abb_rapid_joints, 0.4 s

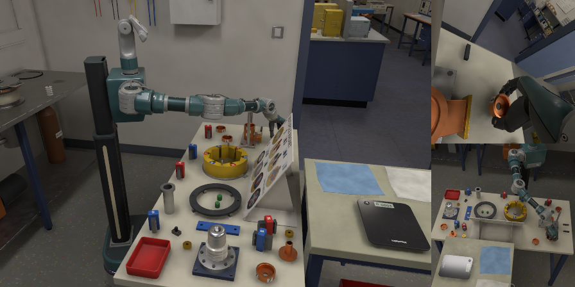R joints 86 12 -101 44 90 -42 -8, 767 -23 833, 8 -15 -99, 78 62 -3, 51, tips 15 12 124, 24 77 125, 7 79 126, -10 41 57, -22 41 52. Torso joints 622. Base. Camera 220 -1532 1601, 13 88 -46, 99 -15 0
MoveAbsJ [85.8,12.2,-101.1,43.9,90.5,-42.2,-7.7], vmax, fine, tool0;
g_MoveTo 51.1;
Set_thumb [15.4,12.0,124.5];
Set_index [24.0,77.3,125.4];
Set_middle [6.6,78.7,125.5];
Set_ring [-9.9,41.3,56.6];
Set_little [-21.8,41.3,51.7];
Set_torso [621.7];
Set_base [0.0,0.0,0.0];

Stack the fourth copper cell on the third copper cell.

MoveAbsJ [93.0,14.4,-106.1,53.3,83.7,-45.7,13.3], vmax, fine, tool0;
g_MoveTo 36.5;
Set_thumb [16.2,31.8,122.2];
Set_index [22.8,67.7,124.2];
Set_middle [6.5,68.0,123.1];
Set_ring [-9.9,43.3,55.6];
Set_little [-21.4,41.5,51.5];
Set_base [0.0,-0.1,0.0];
